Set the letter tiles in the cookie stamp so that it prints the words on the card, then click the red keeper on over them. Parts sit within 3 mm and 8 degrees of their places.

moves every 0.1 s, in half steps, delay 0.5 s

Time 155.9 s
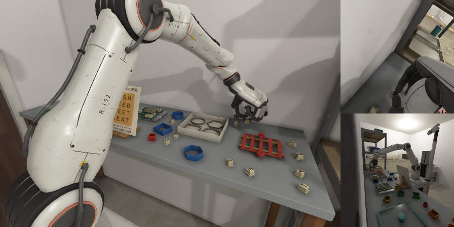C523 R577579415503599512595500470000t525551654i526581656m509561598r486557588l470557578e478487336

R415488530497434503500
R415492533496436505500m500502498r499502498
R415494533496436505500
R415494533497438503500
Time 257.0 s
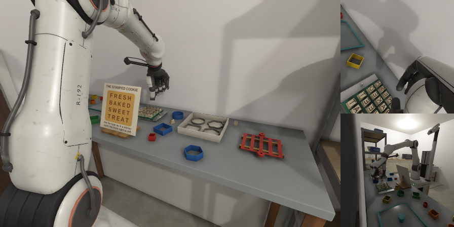C523 R478572464498600499517501599008t524545655i525588657m509562604r486557594l470555584e456481333

hold
hold
hold
hold
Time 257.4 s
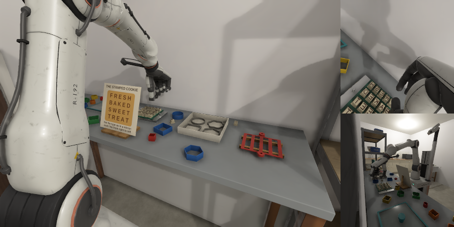C523 R479572464500600500534500594008t524545655i525588657m509562605r486557594l470555584e455481333

R501500496
R500500494
hold
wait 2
R518498479
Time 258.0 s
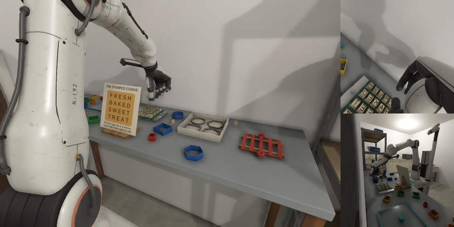C523 R479573464500600501535499594008t524545655i525588657m509562605r486557594l470555584e455481333

R539498457
R560496435
R574496421
R582498412500502500500
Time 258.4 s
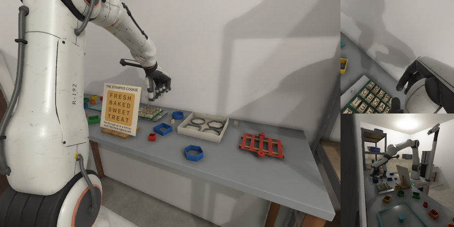C523 R479573464500600501535499594008t524545655i525588657m509562605r486557594l470555584e454480332

R586498407
R584498409498502499500
R584498409498504499500
R582498409498504499500
